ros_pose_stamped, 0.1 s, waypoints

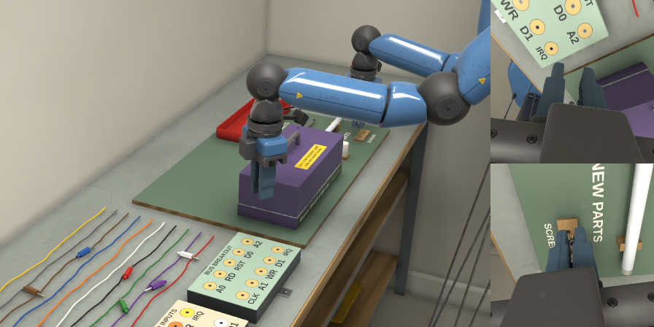R 314 -399 64, 0 0 -100, 91 -42 0, 8. L 628 132 159, 0 0 -100, 37 -93 1, 20. Base. Camera 788 1435 873, -9 -89 -45, -100 8 2
right_pose: {position: {x: 0.3136, y: -0.3994, z: 0.0645}, orientation: {x: -0.841, y: -0.541, z: -0.002, w: 0.001}}
right_gripper: {position: 0.0075}
left_pose: {position: {x: 0.6280, y: 0.1323, z: 0.1586}, orientation: {x: 0.982, y: 0.191, z: 0.001, w: 0.003}}
left_gripper: {position: 0.0196}
base: {forward: 0.0000, left: 0.0000, turn_left: 0.000}

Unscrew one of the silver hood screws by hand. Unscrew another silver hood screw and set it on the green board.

right_pose: {position: {x: 0.3050, y: -0.4065, z: 0.0581}, orientation: {x: -0.863, y: -0.506, z: 0.001, w: -0.001}}
right_gripper: {position: 0.0000}
left_pose: {position: {x: 0.6274, y: 0.1645, z: 0.1573}, orientation: {x: 1.000, y: -0.026, z: 0.000, w: 0.001}}
base: {forward: 0.0001, left: -0.0003, turn_left: 0.000}
